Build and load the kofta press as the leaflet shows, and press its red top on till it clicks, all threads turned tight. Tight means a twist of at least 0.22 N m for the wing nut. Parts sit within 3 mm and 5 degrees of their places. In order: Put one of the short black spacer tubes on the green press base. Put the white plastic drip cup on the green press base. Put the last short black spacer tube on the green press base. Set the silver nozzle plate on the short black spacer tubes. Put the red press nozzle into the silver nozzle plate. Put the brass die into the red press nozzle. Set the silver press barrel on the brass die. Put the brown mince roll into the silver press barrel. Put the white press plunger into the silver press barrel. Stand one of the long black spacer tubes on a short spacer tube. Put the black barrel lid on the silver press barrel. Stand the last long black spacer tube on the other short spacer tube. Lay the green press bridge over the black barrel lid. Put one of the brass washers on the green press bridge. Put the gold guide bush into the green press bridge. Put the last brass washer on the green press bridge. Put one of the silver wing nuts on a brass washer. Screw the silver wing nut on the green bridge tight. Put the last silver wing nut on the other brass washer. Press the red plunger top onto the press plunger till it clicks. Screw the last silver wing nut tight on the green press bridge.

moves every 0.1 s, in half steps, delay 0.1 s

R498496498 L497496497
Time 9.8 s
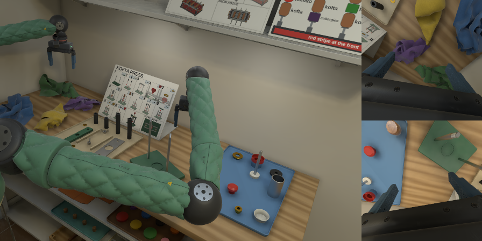C530 R529658512500600500401500511110e529643392 L362649626500600500401500511110e255620564

R498486498 L497488497e515488501
R497468497e504496520 L497474495e510466498
R497440497e506492529 L496448489e509454496
R498412498e508476537 L496420482e515444495
R498416498e507466533 L495408478e516426490
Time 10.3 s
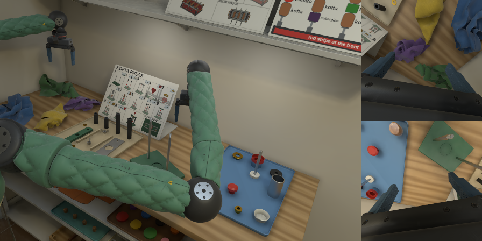C530 R529647512500600500401500511110e529642396 L362639625500600500401500511110e254610563

R498438498e505466523 L496408480e518424488
R498462498e503468514 L496412480e517426486
R496478499e502476510 L496404480e519422482
L495396478e522426481
L495398477e524426478
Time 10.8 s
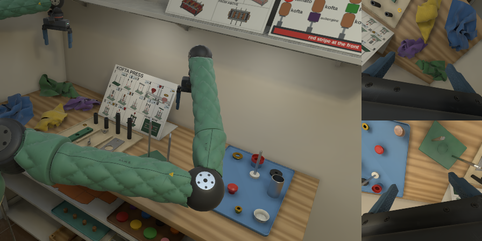C530 R529637512500600500401500511110e530637398 L362614620500600500401500511110e254588557

L495406478e524432478
L497428484e524458487
L496456491e523472491
L497480497e522484495
L497492497
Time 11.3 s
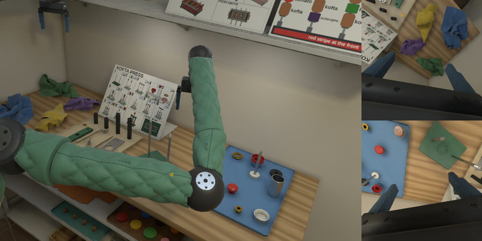C530 R529638512500600500401500511110e530636398 L361599617500600500401500511110e256575553

hold
hold
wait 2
R497494497 L495496497
R497492495 L495494495
L495494495
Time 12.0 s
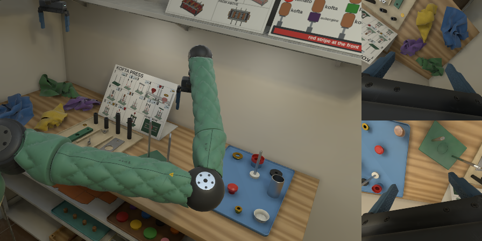C530 R529637512500600500401500511110e530637398 L361599616500600500401500511110e255575552

hold
hold
hold
R498500498 L498500498
R498508498e501500504 L497508497e517516504
R497518497e501512506 L497520497e517528504
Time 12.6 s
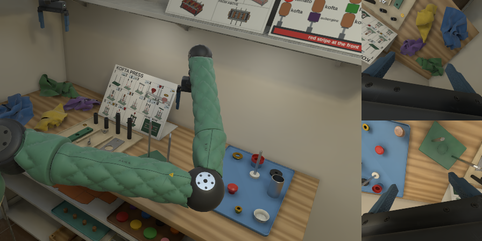C530 R529638512500600500401500511110e530637398 L361599616500600500401500511110e255576552

R495528497e502528508 L498530498e518540506
R498536498e501532506 L498540498e516546507
R498546498e501536504 L498548498e514550507
R498542498e501534506 L497542497e515548505
R498536498e502536508 L497538497e517548504
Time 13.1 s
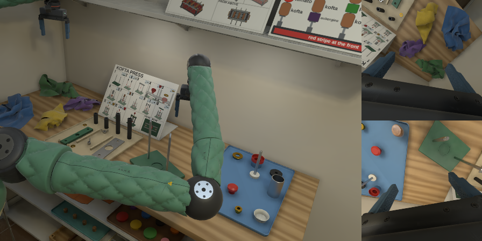C530 R529648512500600500401500511110e530646397 L361610616500600500401500511110e255586553

R497542497e502540508 L495542497e517552504
R498542498e502542508 L496542499e518552506
R498536498e502538510 L498536498e518548506
R498534498e502534508 L499536496e518546506
R497536497e501534506 L497538497e517546504
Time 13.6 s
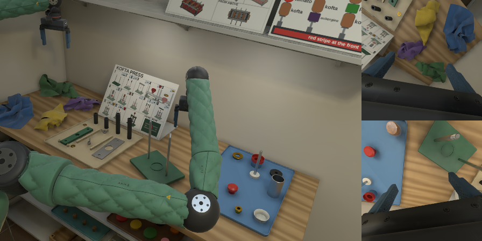C530 R529659512500600500401500511110e530658397 L361621616500600500401500511110e255598553

R498538498e502538508 L498540498e517548504
R498538498e502538508 L498538498e517548504
R498538498e502538508 L498540498e515548505
R498540498e501538506 L497540497e515548505
R498536498e502538508 L497538497e515548505
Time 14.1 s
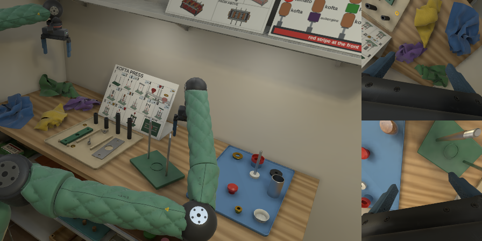C530 R529671512500600500401500511110e530669397 L361632616500600500401500511110e255609553

R498536498e502536508 L497536497e515548505
R498538498e501538506 L498538498e515548505
R498538498e501538506 L498538498e515548505
R498534498e501536506 L498536498e515546505
R497532497e502534508 L497534497e515544505
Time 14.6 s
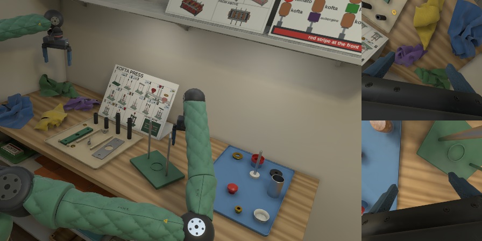C530 R529682512500600500401500511110e530680397 L361643616500600500401500511110e255620553

R498526498e502532510 L498526498e517540502
R498514498e502522510 L498514498e519530502
hold
hold
hold
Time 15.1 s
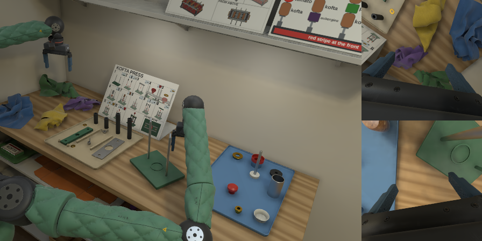C530 R529687512500600500401500511110e530686398 L361648616500600500401500511110e256625552

hold
hold
hold
B498496500
B495489499
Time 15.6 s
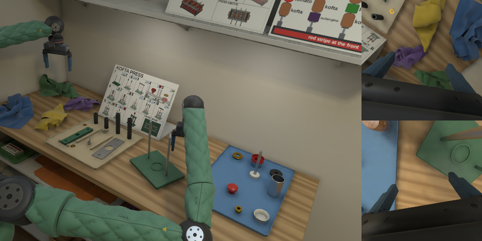C530 R529687512500600500401500511110e531686397 L361648616500600500401500511110e256625552

B491481499
B488473498
B485467498
B482461497
B479456497
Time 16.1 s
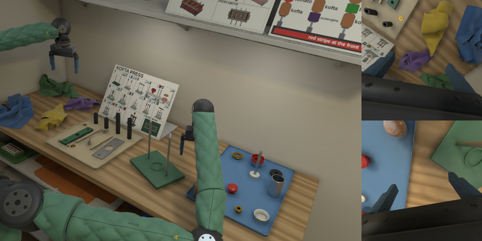C530 R542687503500600500401500512110e545686387 L375648608500600500401500511110e272625544

B478453497
B476449496
B475448496
B475447496
B477449496
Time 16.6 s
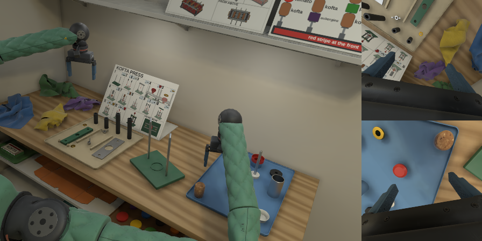C530 R568687485500600500401500513110e569686369 L402648593500600500401500512110e298625530

B477449496
B478453496
B480458497
B483463497
B486469498
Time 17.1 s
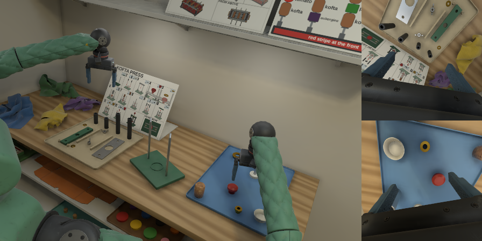C530 R592687468500600500401500514110e591686353 L428648578500600500401500514110e322625516

B489477498
B492484499
B496491499
hold
hold
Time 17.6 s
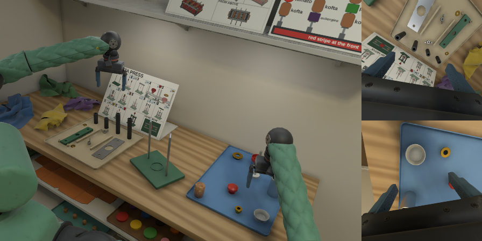C530 R601687462500600500401500515110e598685348 L437648572500600500401500514110e329625512

hold
hold
R499498496500498500500 L499498496500498500500
R500504498500482500500 L490508502494492501500
R498510498500464500500 L480522511488482501500
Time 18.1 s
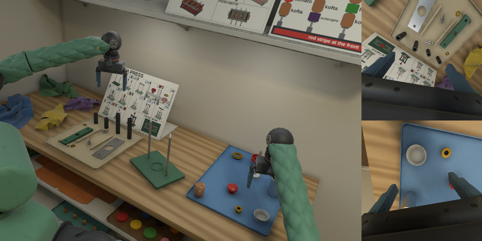C530 R601687461500600500401500513110e598686347 L437649572500600499401500513110e330626513

R496520499500444500500 L473532516484474499500
R496526499500428500500 L469536519482470500500
R498528498500422500500 L469538519482468500500
R500528498500418500460 L469538519481466498460
R499528496500418498460 L469540519479466496460
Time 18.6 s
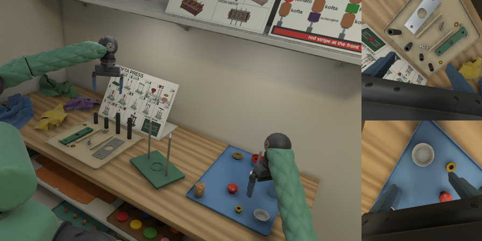C530 R601694462500600499411500455110e597688346 L430658577502599484401500487110e327633515

R499524494497420497460 L470540521480468494460
R499518488494422491473 L472538520480468494460
R500512480490420484500 L472538520480468492470
R498506474491424477500 L472536520482468492500e490538510
R500500473492424471500 L472538522484466491500e485538507
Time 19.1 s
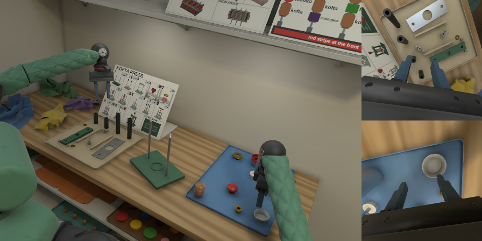C530 R601700459510599496464500407064e597692342 L423669583514594468409500459040e321643518

R502496473497426468500e491514467 L474536522483468489500e483540506
R502498473501426465500e486522454 L473540524483468487500e482550510
R499496478505428466500e479532443 L474536524485466487500e477550507
R498496480508428470500 L474538524485466487500e475552506
R498496482509440476500e473558451 L474536524484466485500e472548502
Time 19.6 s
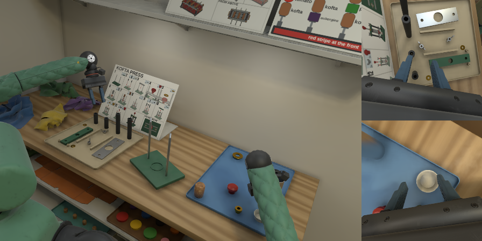C530 R602701453537592513532500405064e591700328 L417680590535586462426500433040e311654518

R497496488508458482500e479556468 L474538524486468485500
R499496494506476490500 L473540528488466482500
L475536528488468482500
L478530523490472484500
R498498498 L483522518496478489500
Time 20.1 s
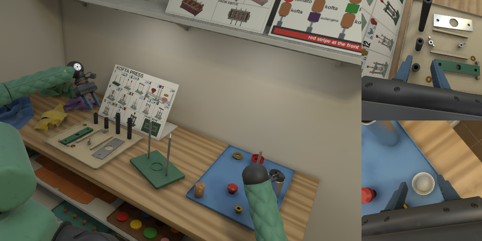C530 R602700451541587528556500417064e588708323 L410691597558574465449499414040e300666517

L490512508496488493500
L494500501499496496500
hold
hold
hold
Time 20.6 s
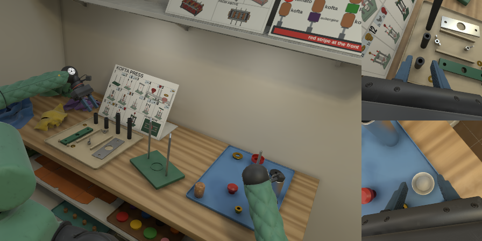C530 R602701451541587527555500417064e588708323 L409693599563571469456500410040e297668516

hold
L500498498
L502498500
hold
hold
hold
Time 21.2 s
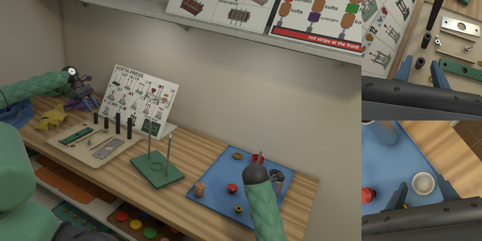C530 R602701451541587527555500417064e588708323 L409693599563571469456500410040e298668516

L499510496
L503524495
L509536494
L512540491
L510534492
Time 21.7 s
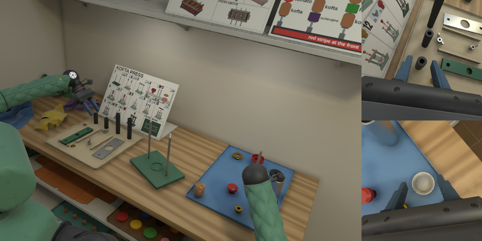C530 R602701451541587527555500417064e588708323 L411701598563571469456500410040e298672516

L507522492e514508507
L503510495
hold
hold
L498496498500500500475
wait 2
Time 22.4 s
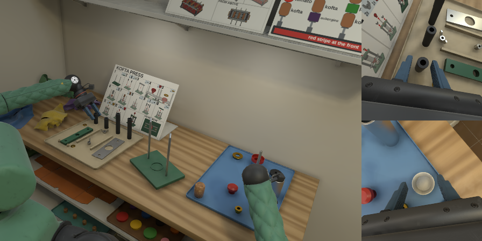C530 R602701451541587527555500417064e588708323 L412704598563571469456500410040e298672516

hold
hold
hold
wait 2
L498480498
L499460496
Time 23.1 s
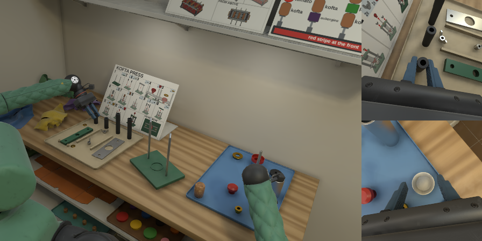C530 R602701451541587527555500417064e588708323 L412703598563571469456500410021e298672516

L506436480
L514424460
L526422439500498500500
L539432424e492468493
L550438418e496466493
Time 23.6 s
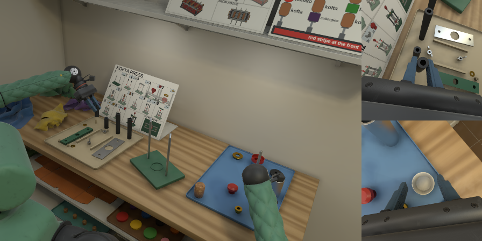C530 R602701451541587527555500417064e588708323 L418685586563571470457500410021e294663514

L556446418
L560452419
L564454419
L566458418500498500500
L570458417e528468504
